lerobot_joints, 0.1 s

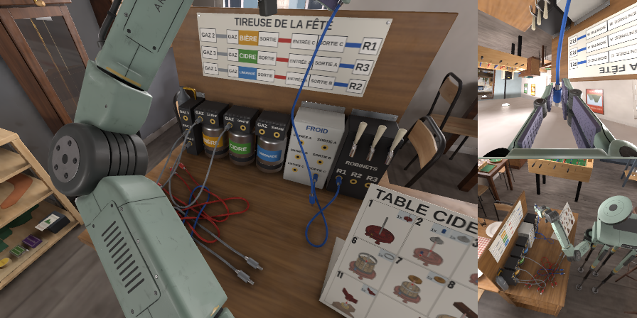R joints -68 108 40 84 -121 -73 7, 737 47 564, 66 -65 -39, 70 71 -1, 14. Torso joints 602. Base. Camera 235 33 563, 72 30 -63, 38 -92 0
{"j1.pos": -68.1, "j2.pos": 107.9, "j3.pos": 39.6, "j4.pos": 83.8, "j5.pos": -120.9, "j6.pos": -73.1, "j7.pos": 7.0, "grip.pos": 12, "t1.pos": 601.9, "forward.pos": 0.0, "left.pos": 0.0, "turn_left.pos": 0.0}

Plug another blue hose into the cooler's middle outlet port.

{"j1.pos": -72.3, "j2.pos": 106.7, "j3.pos": 39.8, "j4.pos": 82.1, "j5.pos": -119.4, "j6.pos": -75.0, "j7.pos": 8.6, "grip.pos": 0, "t1.pos": 601.8, "forward.pos": 0.0, "left.pos": 0.0, "turn_left.pos": 0.0}
